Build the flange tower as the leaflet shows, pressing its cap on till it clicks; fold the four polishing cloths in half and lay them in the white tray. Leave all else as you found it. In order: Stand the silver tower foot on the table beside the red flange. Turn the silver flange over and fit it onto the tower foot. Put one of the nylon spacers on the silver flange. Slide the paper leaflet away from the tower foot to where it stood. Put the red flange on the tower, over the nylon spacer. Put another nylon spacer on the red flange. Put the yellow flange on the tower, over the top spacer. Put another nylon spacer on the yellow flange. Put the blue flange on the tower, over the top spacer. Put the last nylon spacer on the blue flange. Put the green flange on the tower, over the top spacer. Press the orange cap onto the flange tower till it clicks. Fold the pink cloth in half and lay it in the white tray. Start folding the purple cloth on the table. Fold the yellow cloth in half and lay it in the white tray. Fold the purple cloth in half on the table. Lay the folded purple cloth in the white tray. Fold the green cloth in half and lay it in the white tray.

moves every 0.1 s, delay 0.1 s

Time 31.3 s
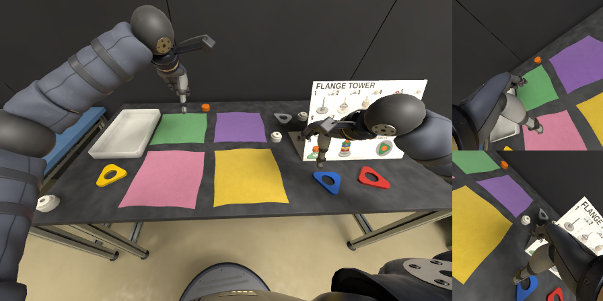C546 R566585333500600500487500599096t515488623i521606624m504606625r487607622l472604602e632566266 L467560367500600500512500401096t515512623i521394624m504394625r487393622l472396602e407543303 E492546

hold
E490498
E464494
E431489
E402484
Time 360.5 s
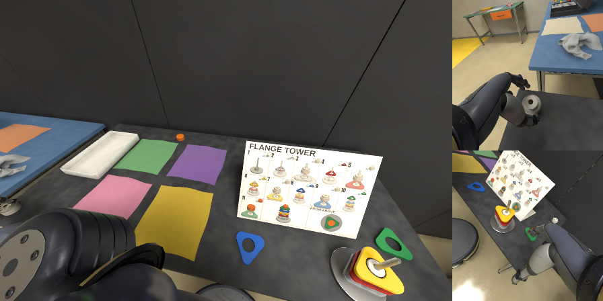C542 R639591234484599496476500597096t516488623i524606624m507606625r490541566l478539559e609536151 L283637327486590541594500533064t515490624i523414625m506409625r490460565l478461559e373571264 E530542

L499510500l500500501
L499506501
L499503500
L500501500
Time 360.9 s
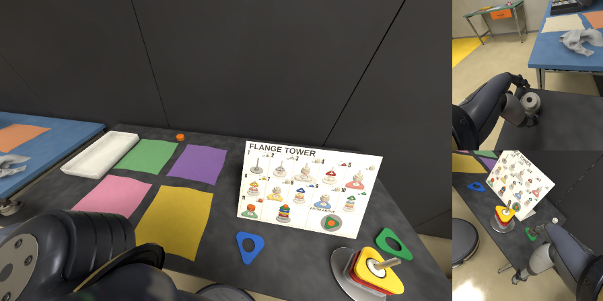C542 R639591234484599496476500597096t516488623i524606624m507606625r490541566l478539559e609536151 L283641327486590541594500533068t515494624i524412625m506411625r490460566l478461560e373574266 E530542

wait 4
Lt500493500i500506500m501505500
hold
Li500506500m500505500
Lt500495500i500505500m500505500
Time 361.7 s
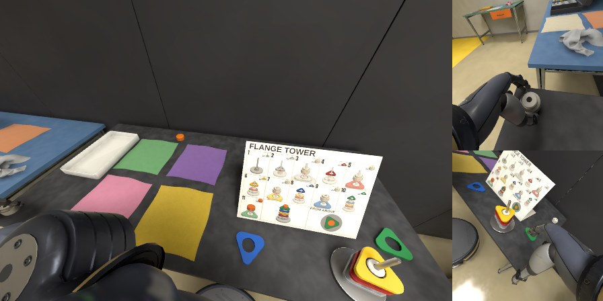C542 R639591234484599496476500597096t516488623i524606624m507606625r490541566l478539559e609536151 L283641327486590541594500533060t515490624i524416625m507414625r490460566l478461560e373574267 E530542

Lt500496500i500505500m500505500
Lt500496500i500505500m500505500
Lt500501500i500505500m500505500
Li500505500m500505500
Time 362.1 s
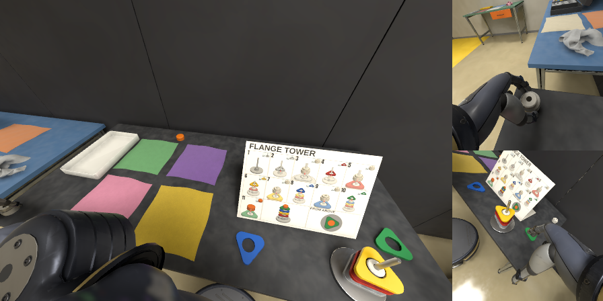C542 R639591234484599496476500597096t516488623i524606624m507606625r490541566l478539559e609536151 L283641327486590541594500533049t515485624i524422625m506420625r490460566l478461560e373574267 E530542

Li500505500m500505500
Li500499500m500505500
Lm500505500
Lt500499500i499500500m499500500
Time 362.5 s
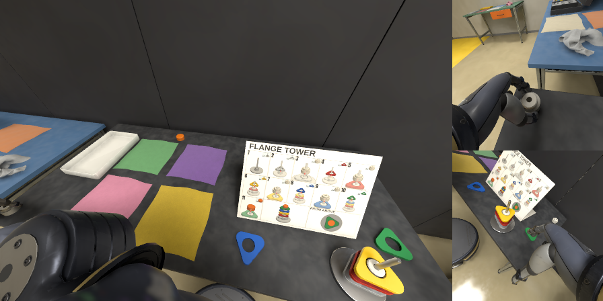C542 R639591234484599496476500597096t516488623i524606624m507606625r490541566l478539559e609536151 L283641327486590541594500533047t515488624i524425625m506426625r490460566l478461560e373574267 E530542

Lt500492500i499505500m500502499r500500499l501500499
Lt501485499i499508499m500505498r500500497l501500497
Lt501481498i500509499m500508498
Lm500508498r500500497
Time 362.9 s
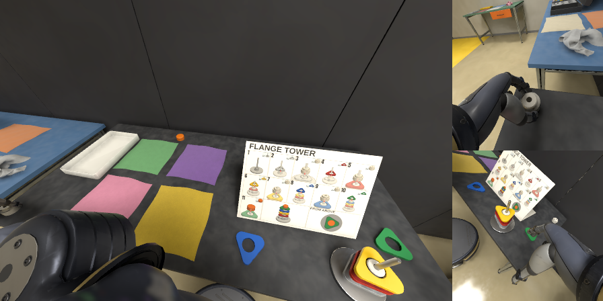C542 R639591234484599496476500597096t516488623i524606624m507606625r490541566l478539559e609536151 L283641327486590541594500533043t515485624i523427625m506427625r490460564l479461558e373574267 E530542

Lt501482497i499510498m500510497r500500497l501500497
hold
Lr500500497
Lr499500497l500500498
hold
Lr500499497l500500498
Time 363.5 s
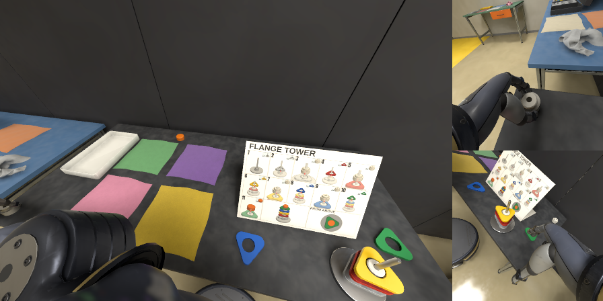C542 R639591234484599496476500597096t516488623i524606624m507606625r490541566l478539559e609536151 L283641327486590541594500533042t515485624i524428625m507427625r490460559l479461554e373574267 E530542

hold
L500498500
L500496500m499509498r499499499l500499499
L501491500
L501486500
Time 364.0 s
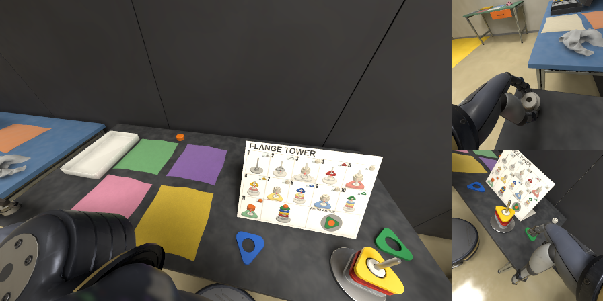C542 R639591234484599495476500597096t516488623i524606624m507606625r490541566l478539559e609536151 L283641327486590541594500533042t515485624i524428625m506427625r490459557l479461552e373574266 E530542

L504478501r500499499l500499499
L509469504500501500500
L516467510500503499500
L523472519500506497500
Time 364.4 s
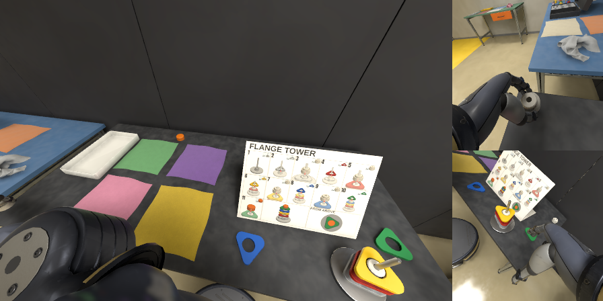C542 R639591234484599495476501597096t516488623i524606624m507606625r490541566l478539559e609536151 L285631327486590541595500532042t515485624i523428625m506427625r490458556l478459551e372568261 E530542

L530478526500508496500
L534480528500509496500
L536480527500509497500
L537480524500509497500
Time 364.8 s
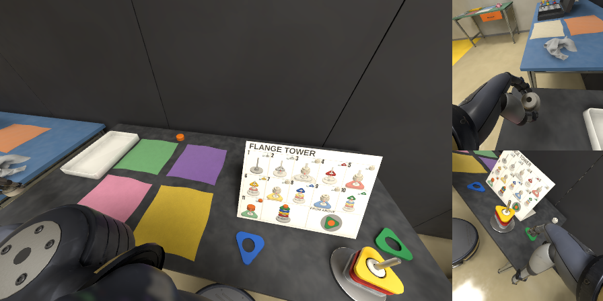C542 R639591234484599495476501597096t516488623i524606624m507606625r490541566l478539559e609536151 L297620337494590542597496522042t515485624i523428625m506427625r490458556l478459551e371562258 E530542

L539480522499510497500
L540481520498510498500
L541482520498510498500
L542483520499510498500
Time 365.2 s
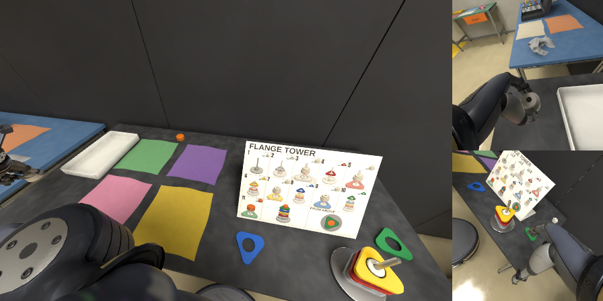C542 R639591234484599495476501597096t516488623i524606624m507606625r490541566l478539559e609536151 L315612347503591541599493508042t515485624i523428625m506427625r490458556l478459551e371558256 E530542

L542484520499510497500
L543485519499510497500
L544486517499510498500
L544486514499510498500e499499502
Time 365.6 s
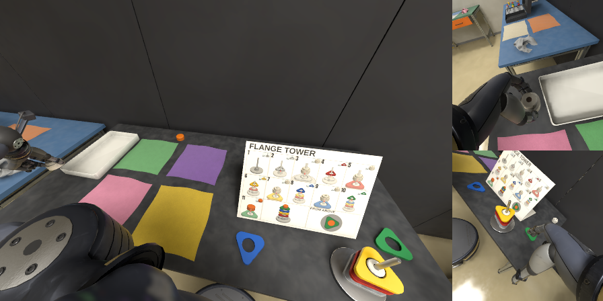C542 R639591234484599495476501597096t516488623i524606624m507606625r490541566l478539559e609536151 L334605355512592538599490494042t515485624i523428625m506427625r490458556l478459551e371555256 E530542

L545485512499510498500e499501502
L546485510499510499500
L546486509499511499500
L546487509498511499500
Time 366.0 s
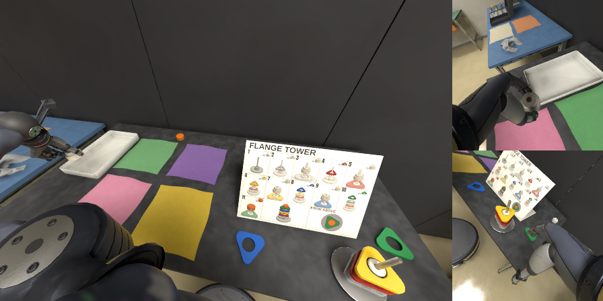C542 R639590234484599495476501597096t516488623i524606624m507606625r490541566l478539559e609536151 L354598360519592534597488479042t515485624i523428625m506427625r490458556l478459551e371553257 E530542

L546487510499510499500
L547488510499510499500
L547488509499510498500
L547488507500511498500e500502514
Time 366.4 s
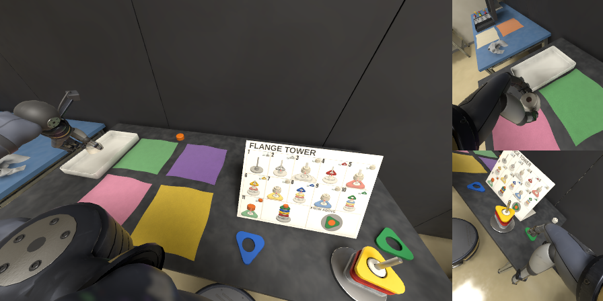C542 R639590234484599495476500597096t516488623i524606624m507606625r490541566l478539559e609536151 L374592364524592529593487465042t515485624i523428625m506427625r490458556l478459551e371551261 E530542

L547488504500511499500e500503513
L547487501499511500500e500501514
L548487500499512500500e501500517
L548489500499512500500
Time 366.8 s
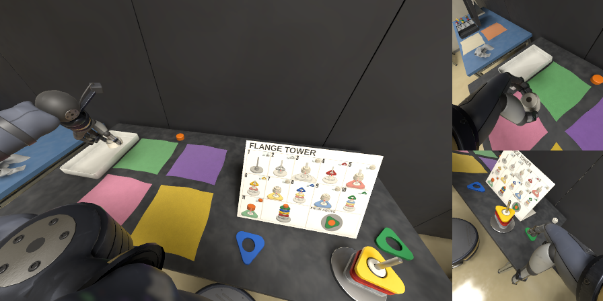C542 R639590234484599496476500597096t516488623i524606624m507606625r490541566l478539559e609536151 L395587365530592524586485450042t515485624i523428625m506427625r490458556l478459551e371552267 E530542

L548489501500511500500
L548489502500511499500
L548489501500511499500
L548489499500511500500
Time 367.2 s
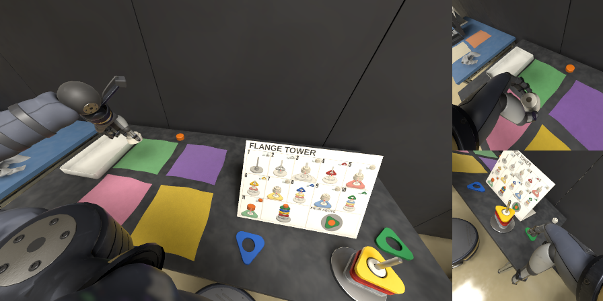C542 R639590234484599495476500597096t516488623i524606624m507606625r490541566l478539559e609536151 L417582365533592518576485437042t515485624i523428625m506427625r490458556l478459551e372551277 E530542

L548489496500512500500
L547489493500512500500
L547489492500512500500
L548489491500512500500
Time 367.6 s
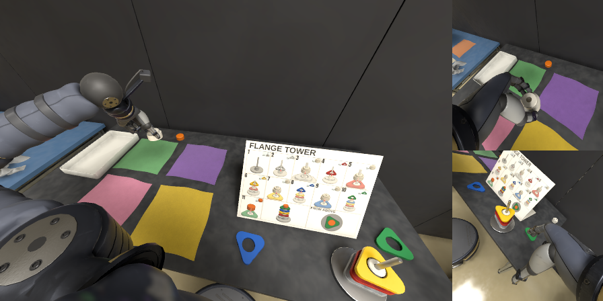C542 R639590234484599495476501597096t516488623i524606624m507606625r490541566l478539559e609536151 L438577363536593513564486424042t515485624i523428625m506427625r490458556l478459551e375551290 E530542

L548490492501512500500
L548491492501512500500
L548491490500512500500
L547491488500511500500
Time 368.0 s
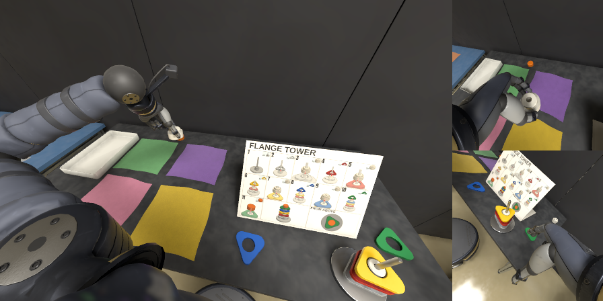C542 R639590234484599495476501597096t516488623i524606624m507606625r490541566l478539559e609536151 L459573359537593507549487414042t515485624i523428625m506427625r490458556l478459551e382551305 E530542

L546492486501511500500e527498534
L546492483502512500500t500482497m501509498r500499500l500499500e529494532
L545492482501513500500
L546494482501512500500
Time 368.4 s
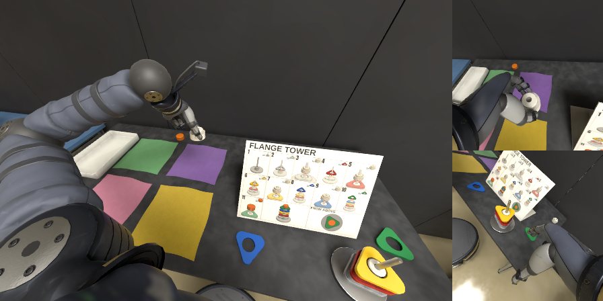C542 R639590234484599495476501597096t516488623i524606624m507606625r490541566l478539559e609536151 L479569352537593502534489407042t515485624i523428625m506427625r490458556l478459551e394550321 E530542

L546497482501512499500
L545498481502512499500
L544498479502511499500
L543499476501511499500
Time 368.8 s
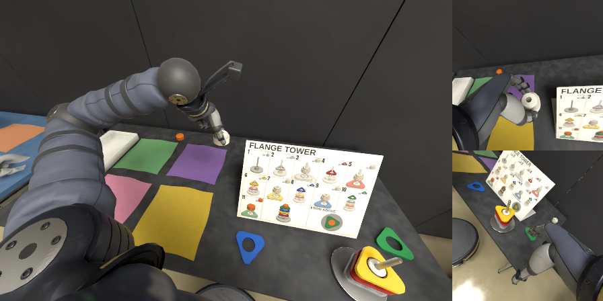C542 R639590234484599495476501597096t516488623i524606624m507606625r490541566l478539559e609536151 L499567344537593497516491402042t514485624i524428625m507427626r490457556l478458551e410548333 E530542

L542500475501511499500e542494518
L541500474501512499500e541491514
L542502475501511499500
L543506478500510499500
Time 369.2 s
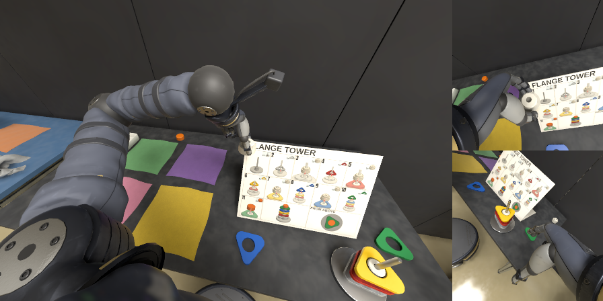C542 R639590234484599495476501597096t516488623i524606624m507606625r490541566l478539559e609536151 L518567332537593493499493400042t514485624i524428625m507427626r490457556l478458551e429546342 E530542

L544509479500510498500
L543511479500510498500t502482497m499509497
L541511477500510499500
L540511474500510499500e541500500
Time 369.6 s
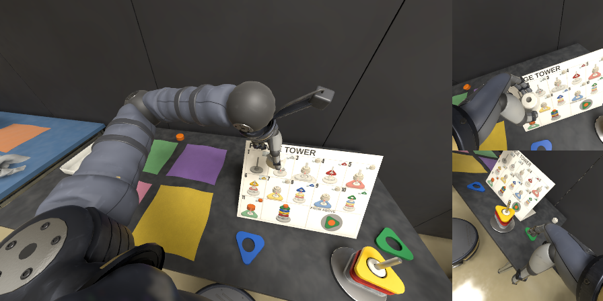C542 R639590234484599495476501597096t516488623i524606624m507606625r490541566l478539559e609536151 L537571322537592487484493402042t514485624i524428625m507427626r490457556l478458551e449546345 E530542

L539511472500510498500
L538511472500509498500
L538513472500509498500
L538514473500509498500
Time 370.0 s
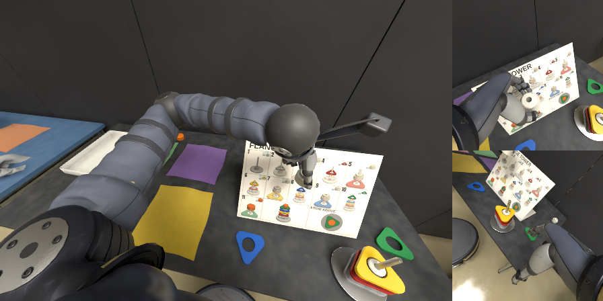C542 R639590234484599495476501597096t516488623i524606624m507606625r490541566l478539559e609536151 L554576310536592482469493405042t515485624i523428625m506427625r490457556l478458551e467547344 E530542

L538515473501508498500
L538515473501508498500e537507488
L537516472501508498500e533506488
L535516470501508498500e533507486
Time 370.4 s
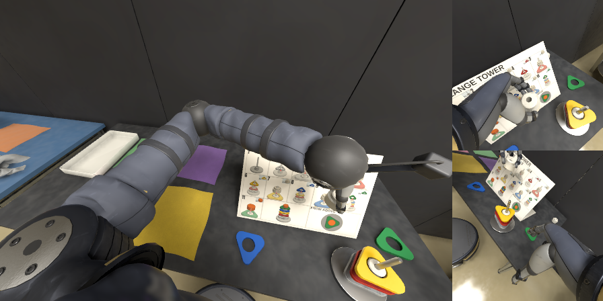C542 R639590234484599495476501597096t516488623i524606624m507606625r490541566l478539559e609536151 L571583298535591478457495410042t515485624i523428625m506427625r490457556l478458551e484551340 E530542

L533516468501508497500e532508484
L532515467501508497500
L527513470501507498500e526503484
L519508478501506498500e518493488
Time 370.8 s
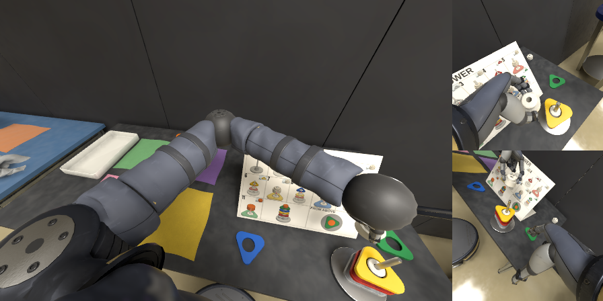C542 R639590234484599495476501597096t516488623i524606624m507606625r490541566l478539559e609536151 L585590284535590475446498416042t515485624i523428625m506427625r490457556l478458551e499554332 E530542

Re499496500 L510504488501503498500e509489493
L503502496
hold
hold
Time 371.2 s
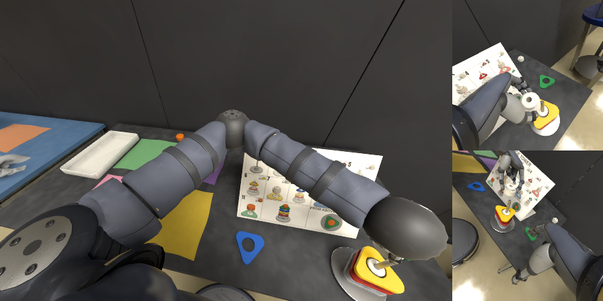C542 R639590234484599496476500597096t516488623i524606624m507606625r490541566l478539559e609535151 L591592277535590475442500419042t515485624i523428625m506427625r490457556l478458551e504552328 E530542

hold
L504501497
L508502494
L510503492500500501500
